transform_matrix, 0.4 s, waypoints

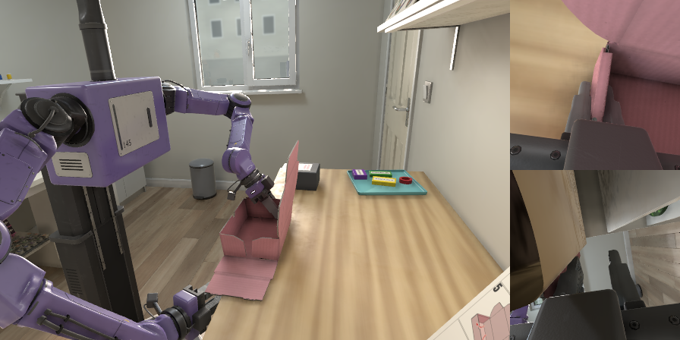R 407 -188 785, 39 92 -11, 0 -12 -99, 33. L 497 120 847, 61 -1 -80, -2 -100 0, 13. Base. Camera 658 -762 1305, -24 91 -33, 97 24 -5
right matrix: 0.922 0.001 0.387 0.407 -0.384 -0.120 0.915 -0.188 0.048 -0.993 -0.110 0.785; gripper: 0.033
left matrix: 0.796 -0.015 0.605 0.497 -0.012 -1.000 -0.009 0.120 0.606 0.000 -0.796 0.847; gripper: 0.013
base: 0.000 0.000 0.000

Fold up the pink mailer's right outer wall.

right matrix: 0.951 -0.001 0.310 0.408 -0.298 -0.275 0.914 -0.176 0.084 -0.961 -0.262 0.847
left matrix: 0.789 -0.012 0.614 0.498 -0.012 -1.000 -0.004 0.120 0.614 -0.004 -0.789 0.845; gripper: 0.004
